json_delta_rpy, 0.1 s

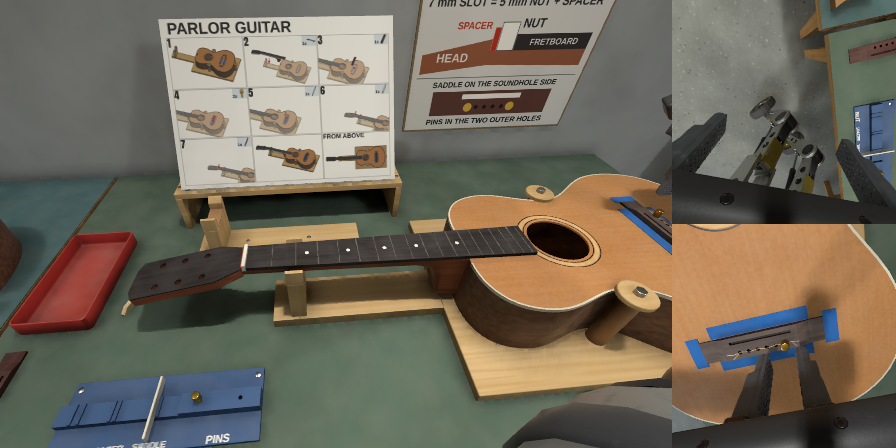R 202 -693 990, 0 0 -100, 91 -42 0, 24. L 269 328 1033, 0 -1 -100, 65 -76 1, 110. Base. Head -30 41. Camera 113 -42 1280, 65 -38 -66, -50 -87 0

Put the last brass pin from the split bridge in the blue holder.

{"right": {"position": {"x": 0.5, "y": 0.2, "z": -0.5}}}
